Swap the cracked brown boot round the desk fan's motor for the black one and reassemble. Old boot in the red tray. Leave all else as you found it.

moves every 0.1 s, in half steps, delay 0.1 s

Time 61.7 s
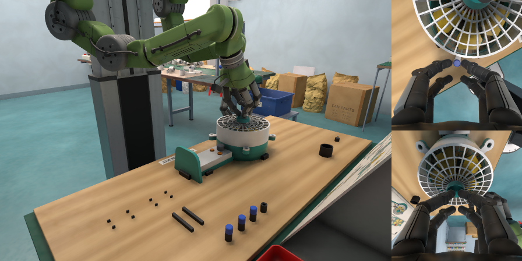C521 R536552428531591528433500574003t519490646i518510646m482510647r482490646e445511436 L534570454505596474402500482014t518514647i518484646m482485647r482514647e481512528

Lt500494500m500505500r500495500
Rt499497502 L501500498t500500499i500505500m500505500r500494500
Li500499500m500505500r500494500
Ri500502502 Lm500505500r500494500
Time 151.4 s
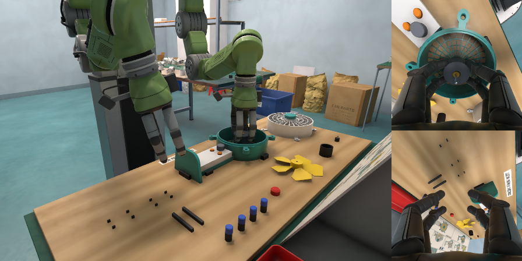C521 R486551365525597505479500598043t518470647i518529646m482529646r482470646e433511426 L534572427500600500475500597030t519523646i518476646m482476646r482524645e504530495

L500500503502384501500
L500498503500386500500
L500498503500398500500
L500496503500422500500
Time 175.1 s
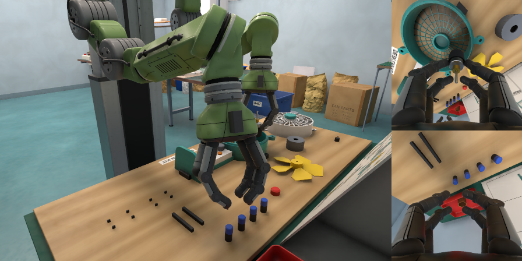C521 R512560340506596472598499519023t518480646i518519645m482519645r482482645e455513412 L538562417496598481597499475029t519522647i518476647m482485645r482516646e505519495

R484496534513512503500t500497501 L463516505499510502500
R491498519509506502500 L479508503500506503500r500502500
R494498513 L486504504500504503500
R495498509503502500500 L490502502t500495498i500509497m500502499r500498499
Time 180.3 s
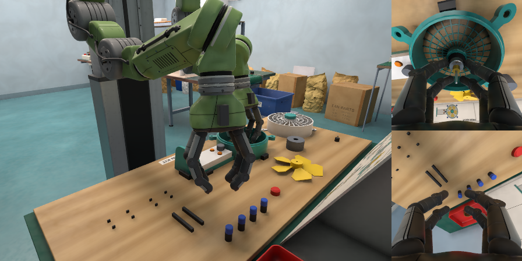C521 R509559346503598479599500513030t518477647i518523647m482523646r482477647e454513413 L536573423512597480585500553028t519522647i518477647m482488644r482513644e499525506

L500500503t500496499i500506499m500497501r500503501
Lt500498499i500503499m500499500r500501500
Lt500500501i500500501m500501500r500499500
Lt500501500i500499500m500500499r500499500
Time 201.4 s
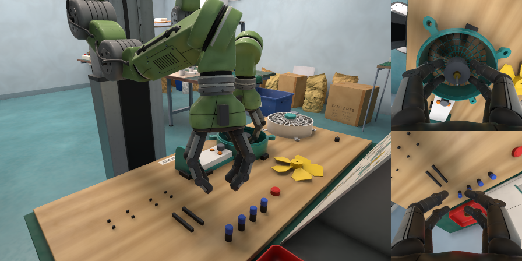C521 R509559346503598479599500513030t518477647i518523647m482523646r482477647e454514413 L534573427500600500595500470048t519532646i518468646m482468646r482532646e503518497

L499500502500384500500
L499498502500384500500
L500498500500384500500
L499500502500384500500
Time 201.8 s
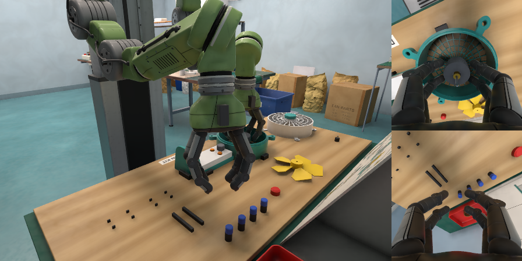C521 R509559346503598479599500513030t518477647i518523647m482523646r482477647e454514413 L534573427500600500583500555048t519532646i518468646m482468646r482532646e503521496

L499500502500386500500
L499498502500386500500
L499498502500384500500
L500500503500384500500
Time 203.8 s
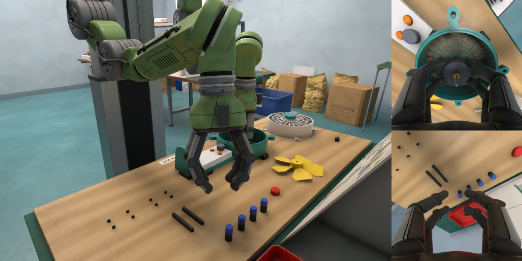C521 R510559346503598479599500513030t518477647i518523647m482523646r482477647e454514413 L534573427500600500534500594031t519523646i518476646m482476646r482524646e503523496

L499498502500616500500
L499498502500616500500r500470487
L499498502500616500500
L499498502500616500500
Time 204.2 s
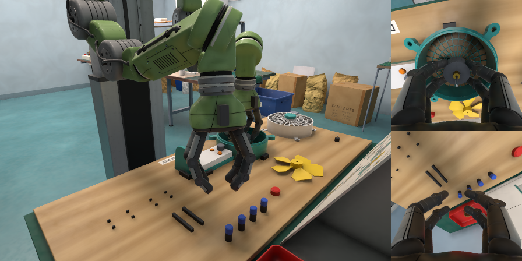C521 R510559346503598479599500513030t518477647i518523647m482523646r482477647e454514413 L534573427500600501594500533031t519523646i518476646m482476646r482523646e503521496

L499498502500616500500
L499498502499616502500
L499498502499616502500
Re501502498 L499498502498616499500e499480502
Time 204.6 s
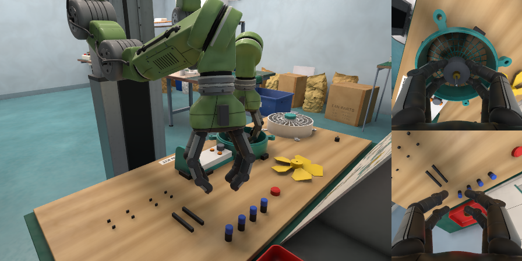C521 R510559346503598479599500513030t518477647i518523647m482523646r482477647e454514413 L534573427499600500585501448031t519523646i518476646m482476646r482523646e503518497

L499498502498616499500
L500498503500616500500
L500498503500616500500
L500498503500616500500t499483494i500526490m500525491r500475491
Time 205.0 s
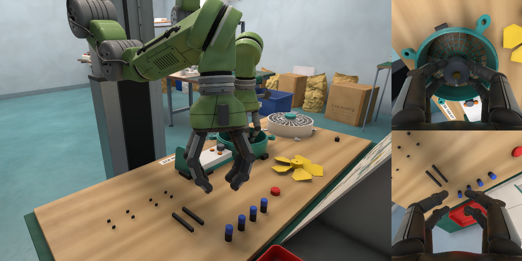C521 R509559346503598479599500513030t518477647i518523647m482523646r482477647e454514413 L534573427500600500514500401031t519523646i518476646m482476646r482523646e503515497

L500498503500616500500t500493498i500511497m500510497r500490497
L500498503500616500500t500501500i500499500m500499500r500501500
L500498503500616500500t500501500i500499500m500499500
L499498502500612500500t500501500i500498500m500498500r500501500
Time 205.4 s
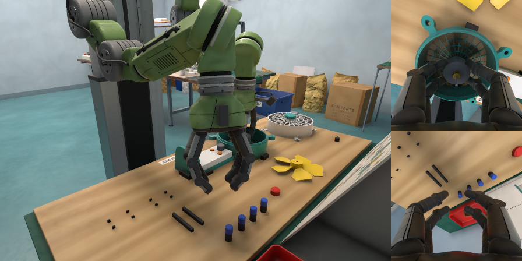C521 R509559346503598479599500513030t518477647i518523647m482523646r482477647e454514413 L534573427500600500432500427034t519525646i518474646m482475646r482526646e503512497

L499498502499572502500t500501500i500498500m500498500r500501500
L499498502499520502500t500505500i500495500m500495500r500504500
L499500502500460500500t499507500i500495500m500494500r500506500
L499500502500410500500
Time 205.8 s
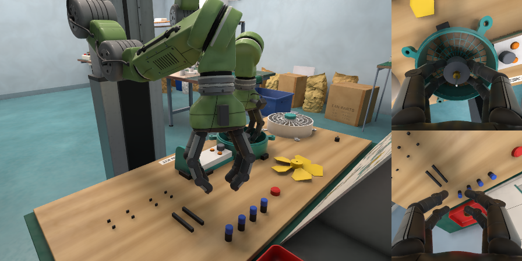C521 R509559346503598479599500513030t518477647i518523647m482523646r482477647e454514413 L534573427500600500410500457042t519528646i518471647m482471646r482528646e503511497

L499498502500388500500t499502500m500498500r500503500
L500498503500384500500r500501500
L499500502500384500500
L499500502500384500500
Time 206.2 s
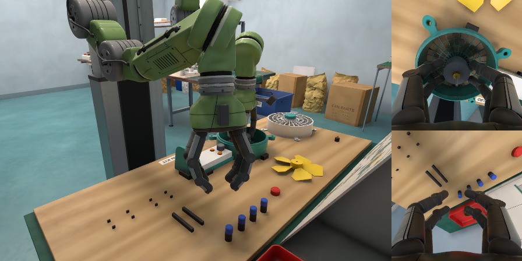C521 R509559346503598479599500513030t518477647i518523647m482523646r482477647e454514413 L534573427500600500472500404048t518532646i518468647m482468646r482532646e503515497

L500498500500384500500
L499498502501384498500
L499498502500384500500
L499500502500384500500
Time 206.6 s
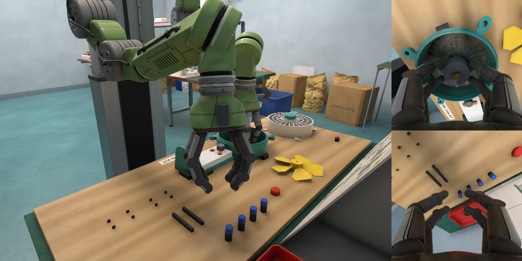C521 R509559346503598479599500513030t518477647i518523647m482523646r482477647e454514413 L534573427500600500556500417048t518532646i518468647m482468646r482532646e503518497

L499498502500384500500
L499498502500384500500
L499500502500384500500
L500500500500384500500
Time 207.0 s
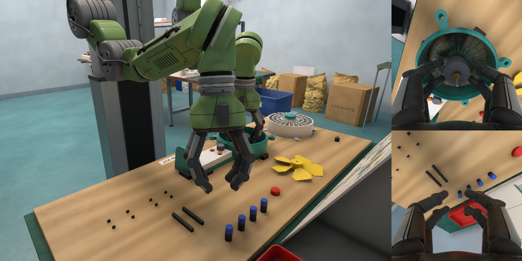C521 R509559346503598479599500513030t518477647i518523647m482523646r482477647e454514413 L534573427500600500600500492048t518532646i518468647m482468646r482532646e503521497

L500498500500384500500
L500498503500384500500
L499498502500386500500
L499500502500386500500
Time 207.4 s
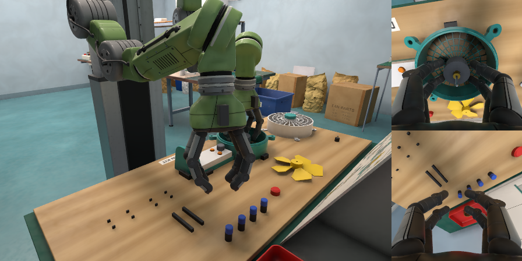C521 R509559346503598479599500513030t518477647i518523647m482523646r482477647e454514413 L534573427500600500569500572048t518532646i518468647m482468646r482532646e503523496

L499500502500384500500
L500500503500384500500
L499498502500384500500
L499498502500384500500t500498500i500502500m500502500r500498500
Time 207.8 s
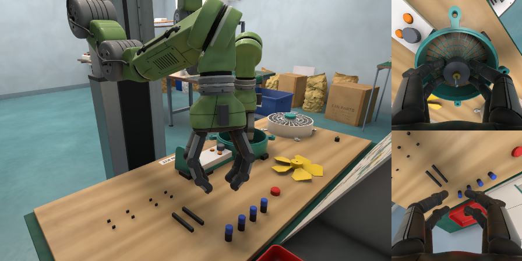C521 R509559346503598479599500513030t518477647i518523647m482523646r482477647e454514413 L534573427500600501488499599048t518532646i518468647m482468646r482532646e503525496

L499498502498384499500t500496500i500505500m500504500r500495500
L499500502498390499500t500496500m500504500
L499500502500430500500t500496500i500505500m500504500r500495500
L499498502500474500500t500496500i500505500m500504500r500495500
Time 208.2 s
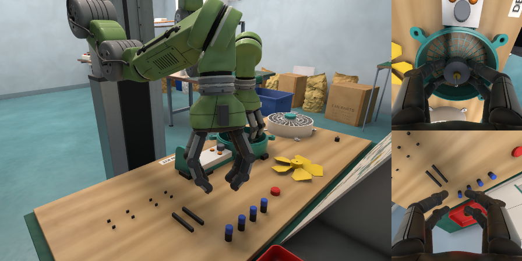C521 R509559346503598479599500513030t518477647i518523647m482523646r482477647e454514413 L534573427500600500419500558040t518528646i518472647m482471646r482528646e503527495

Lt500496500i500505500m500504500
Lt500501500i500500499m500504500r500501500
L500498503500506500500t500494498i500510497m500510498r500490497
L500500503500544500500t500486496i500521493m500520494r500479493
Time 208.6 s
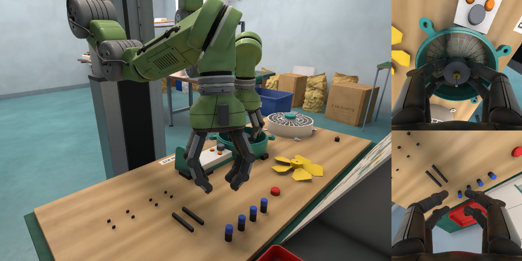C521 R509559346503598479599500513030t518477647i518523647m482523646r482477647e454514413 L534573427500600500416500555037t518527647i518474647m482474647r482527647e503527496

L499500502500590500500t500481494i500527490m500524491r500473490
L499498502500612500500t500483495i500524492m500522492r500476492
L499498502499616502500t500485495i500522492m500520492r500478492
L499498502500616500500i500521493m500520493r500480493
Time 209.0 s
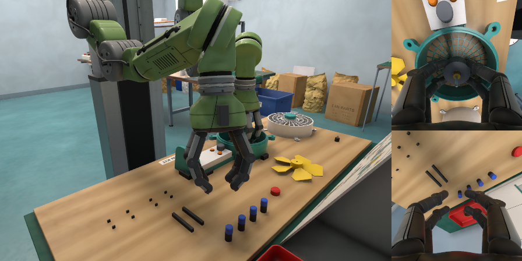C521 R509559346503598479599500513030t518477647i518523647m482523646r482477647e454514413 L534573427500600500468500595032t519524646i518476646m482476646r482524646e503526496

L499498502500616500500t500487495m500519493
L499498502500616500500i500520493
L499498502500616500500t499487496m500518494r500481494
L499498502500616500500
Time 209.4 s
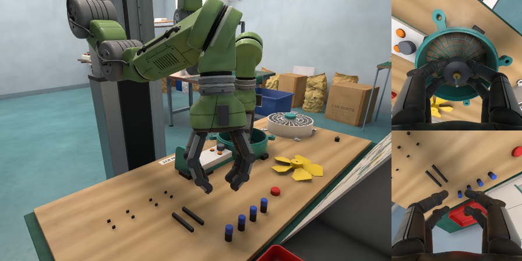C521 R509559346503598479599500513030t518477647i518523647m482523646r482477647e454514413 L534574427500600500553500585033t519524646i518476646m482476646r482524646e503524496

L499498502500618500500
L500498503500616500500
L500498503500616500500
L500498503500616500500
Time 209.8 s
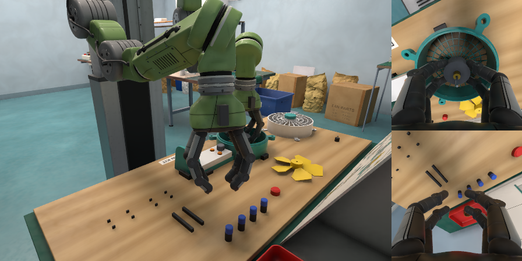C521 R509559346503598479599500513030t518477647i518523647m482523646r482477647e454514413 L534574427500600500599500512033t519525646i518476646m482476646r482524646e503522496

L499498502500616500500
L500498503498616499500
L500498503498616499500
L500498503500616500500
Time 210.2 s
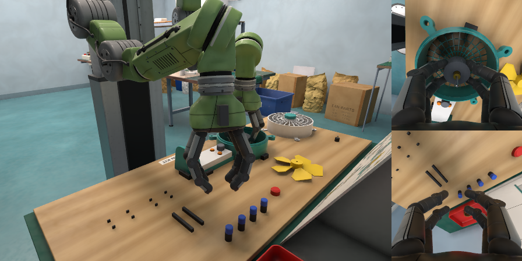C521 R509559346503598479599500513030t518477647i518523647m482523646r482477647e454514413 L534574427500600500572500430033t518525646i518476646m482476646r482524646e503519497

L500498503500616500500
L500498503500616500500
L499498502500616500500
L499498502500616500500t500487496i501519494
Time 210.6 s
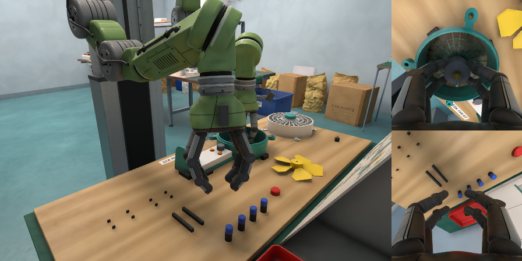C521 R509559346503598479599500513030t518477647i518523647m482523646r482477647e454514413 L534574427500600500491500400033t518525646i518476646m482476646r482524646e503517497

L499498502500616500500
L499498502500616500500
L499498502500612500500
L499498502500574500500
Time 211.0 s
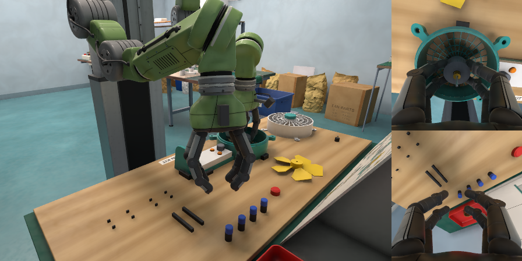C521 R510559346503598479599500513030t518477647i518523647m482523646r482477647e454514413 L534574427500600501418500442032t520524646i518475646m482477646r482524646e503514497

Lt498489496i501521493m501516494r501481494
L499498502499508502500
Li501521492m501515494r501481493
Li501521493m501514495r501481494
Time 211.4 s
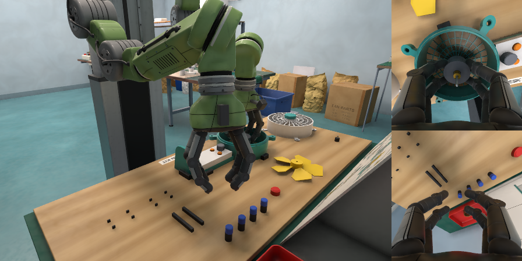C521 R510559346503598479599500513030t518477647i518523647m482523646r482477647e454514413 L534574427499600500408500460032t521523646i518475646m482478646r482524646e503514497

Lt499491497i501517495m501512496r501484495
Lt499497499i500507499m500504499r500494499
Lt500501500i500499500m500499500r500501500
Li500499500m500499500r500501500
Lt499502500i500499500m500498500r500502500
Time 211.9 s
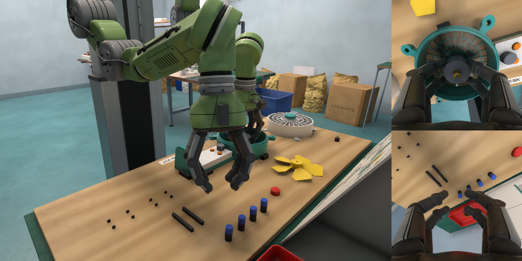C521 R509559346503598479599500513030t518477647i518523647m482523646r482477647e454514413 L534574427500600500408500461036t521525646i518473647m482476646r482526646e503514497

Lt499502500i500499500m500498500r500502500
Lt499505500i500496500m500494500r500505500
Lt498507500i500495499m500492500r500505500
Lt498505500m500492500
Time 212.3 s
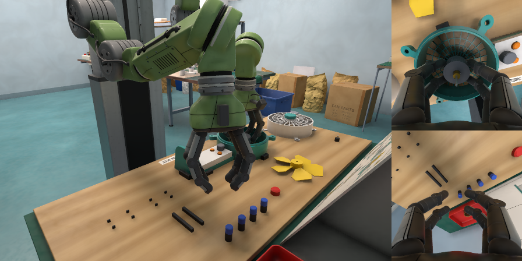C521 R509559346503598479599500513030t518477647i518523647m482523646r482477647e454514413 L534574427499600500407500462044t520530646i518469647m482471646r482530647e503514497

Li500498500m500497500
hold
hold
Li500501500
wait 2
L499492502
L499480502500498500500
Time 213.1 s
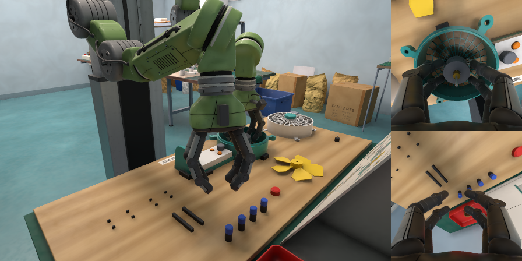C521 R509559346503598479599500513030t518477647i518523647m482523646r482477647e454514413 L534574427499600500407500462048t519532646i518468647m482468646r482532647e503514497

L500466497501486498500
L501456493503472500500t500499500i500502500m500502500r500498500
L505452486503450503500t500496500i500505500m500504500r500495500
L510454480505432504500m500504500
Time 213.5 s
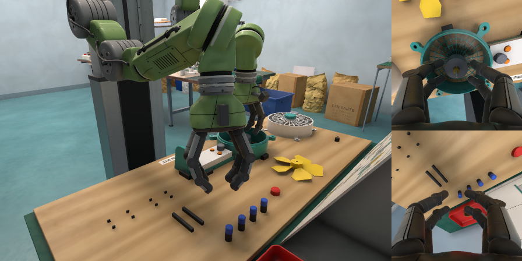C521 R509559346503598479599500513030t518477647i518523647m482523646r482477647e454514413 L535566425499600501415500448047t519532646i518469647m482469646r482531647e504511494

L515462471505422504500t500499500i500501500m500500501r500499500
L520472465505416504500t500497500i500506499m500506499r500494499
L527484460503416505500t500499500i500501500m500501500r500499500
L533494457502416507500t500497500i500505499m500505499r500495499
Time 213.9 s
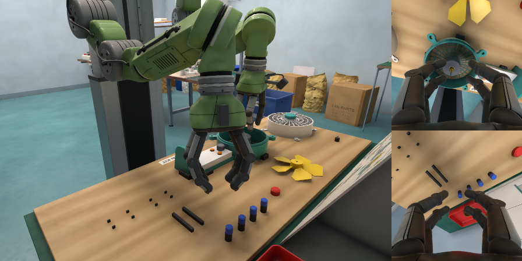C521 R509559346503598479599500513030t518477647i518523647m482523646r482477647e454514413 L539559418495600503460500409038t519528646i518474646m482473646r482526646e510509484

L537498455500414506500t500500501i500499501m500499501r500502501
L541496456499414504500
L541496456498414506500
L543496458496414505500i500499500r500501500
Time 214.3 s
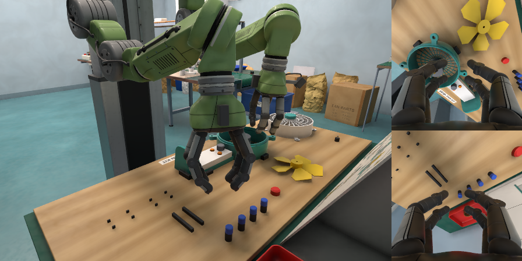C521 R510559346503598479599500513030t518477647i518523647m482523646r482477647e454514413 L547558408489599498524501403038t519527647i518474647m482473647r482526647e517509475

L544498459495416503500
L544500459495416503500
L542510465495414503500
L539522471493414502500
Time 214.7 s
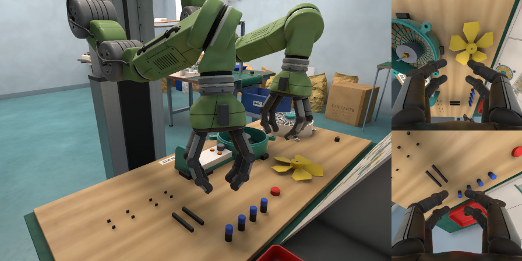C521 R509559346503598479599500513030t518477647i518523647m482523646r482477647e454514413 L557559398490599489578501437038t519528647i518473647m482473647r482527647e523510469

L533534478492422501500
L525540484493432499500
L516534490493450499500
L508522497496468499500
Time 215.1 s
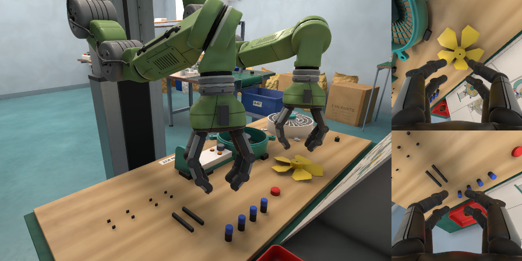C521 R510559346503598479599500513030t518477647i518523647m482523646r482477647e454514413 L564566393497598482599501488038t519527647i518473647m482473647r482527647e524513469

L504512498498480499500
L501508498498488499500
L500504500498494499500
L499502502498496499500
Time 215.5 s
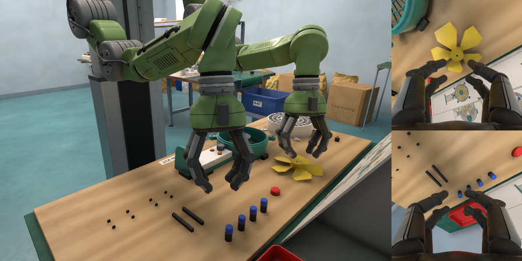C521 R509559346503598479599500513030t518477647i518523647m482523646r482477647e454514413 L566569392500598480600500502038t519527647i518473647m482473647r482527647e523514470

hold
hold
hold
L500500503
hold
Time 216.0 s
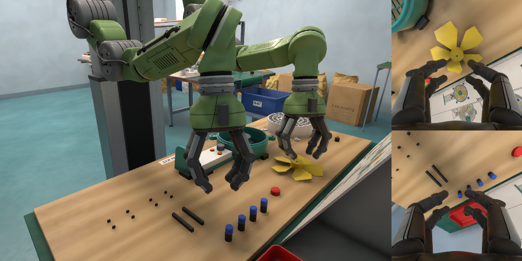C521 R509559346503598479599500513030t518477647i518523647m482523646r482477647e454514413 L566569392501598480600500503038t519527647i518473647m482473647r482527647e523514470

hold
hold
L499502502500496500500i500499500m500499500r500501500
L499508502499492502500
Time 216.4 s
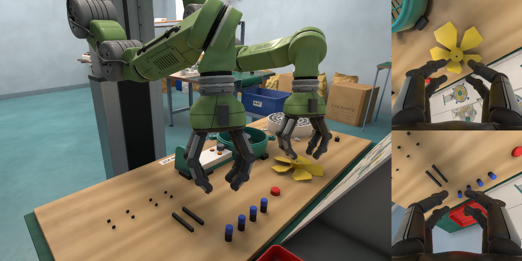C521 R510559346503598479599500513030t518477647i518523647m482523646r482477647e454514413 L566570392501598480600500505038t519527647i518473647m482473647r482527647e523514470

L502516501499488502500
L502522501500486500500
L500524503498488499500
L500522503498490499500t500496500i500503500m500504500r500497500
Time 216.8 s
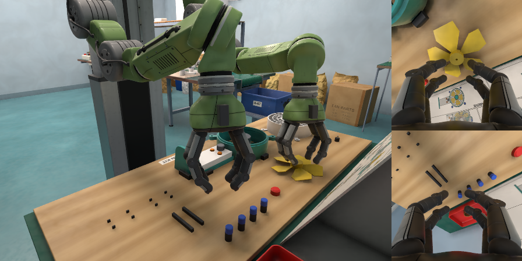C521 R510559346503598479599500513030t518477647i518523647m482523646r482477647e454514413 L566575392502598479599500514039t519527647i518472647m482472647r482528647e522515470

L499514502t500494500i500506500m500506500r500495500
L499506502t500494500r500495500
L499502502500500500500t500496500i500505500m500505500r500495500
Lt500495498i500505498m500506498r500494498
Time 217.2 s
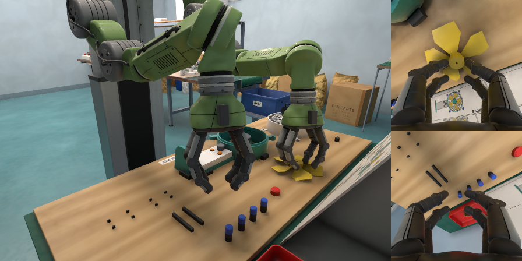C521 R509559346503598479599500513030t518477647i518523647m482523646r482477647e454514413 L566577392503598479599500516028t519522647i518478647m482478647r482523647e522515470

Lt500491497i500511496m500511496r500489496
Lt500490496i500514495m500513495r500487495
Lt500491497r500491497
L499498504m500505499
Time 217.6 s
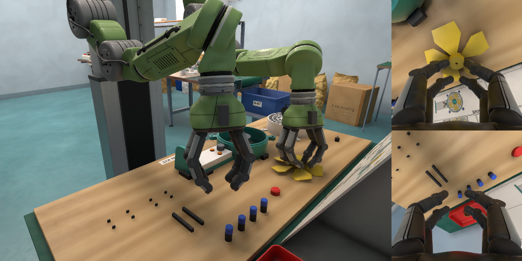C521 R510559346503598479599500513030t518477647i518523647m482523646r482477647e454514413 L566577392503598479599500516024t519519646i518479646m482491642r482510642e522515470

L499494504t500492498i500511497m500500501r500500501
L499488502t500494499i500509498m500496502r500503502
L500476500t500496499i500506498m500494502r500505502
L499468502t500497499i500505499m500494502r500506502
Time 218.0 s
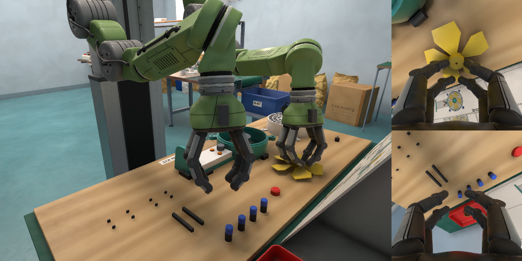C521 R510559346503598479599500513030t518477647i518523647m482523646r482477647e454514413 L566575392503598479599500516024t519520647i518479646m482488644r482512644e522515471

L499472502t500497499i500504499m500495502r500506502
L499480502t500498499i500503499m500496501r500505501
L499488502i500502500m500496501r500504501
L499492502t500498500
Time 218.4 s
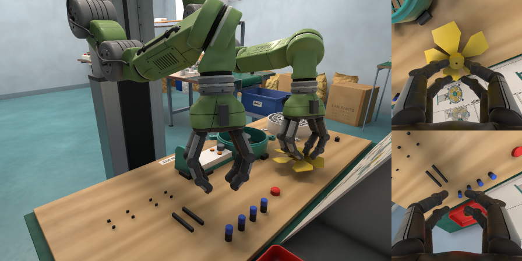C521 R509559346503598479599500513030t518477647i518523647m482523646r482477647e454514413 L566570392503598479599500516026t519520646i518479646m482483646r482518645e522515470

Lt500497499i500504499m500499500r500499500
L499496502t500495499i500508498m500504499r500496499
Lt500496499i500506498m500503499r500497499
hold
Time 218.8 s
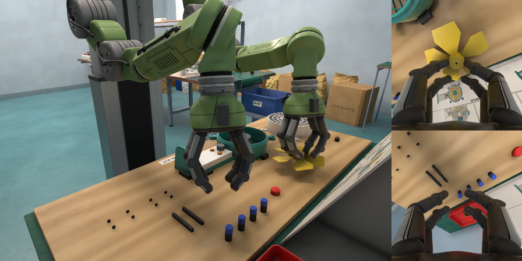C521 R510559346503598479599500513030t518477647i518523647m482523646r482477647e454514413 L566570392503598479599500516025t519520647i518479647m482484645r482516645e522514470

Lt500497499i500504498m500499500r500501500
Li500503499m500498501r500502501
Lt500498499r500503501
Li500503500m500498501
